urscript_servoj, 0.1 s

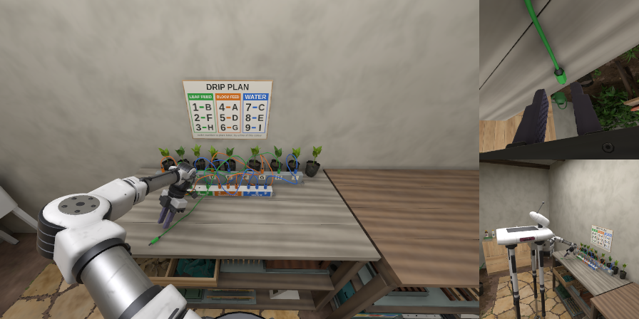R joints -62 103 115 88 -93 -105 17, 644 306 862, -51 40 -76, -62 -78 1, 27. Torso joints 625. Base. Head 0 34. Camera 258 0 1435, 83 0 -57, 0 -100 0
servoj([-1.0844, 1.7950, 2.0101, 1.5400, -1.6222, -1.8257, 0.3046])
rq_move(193)
set_torso([0.625])
set_base([0.000, 0.000, 0.0000])
set_head([0.0015, 0.6005])

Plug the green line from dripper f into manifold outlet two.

servoj([-1.1055, 1.7953, 2.0130, 1.5600, -1.6126, -1.8171, 0.3059])
set_base([0.000, 0.000, -0.0003])
set_head([0.0034, 0.6021])
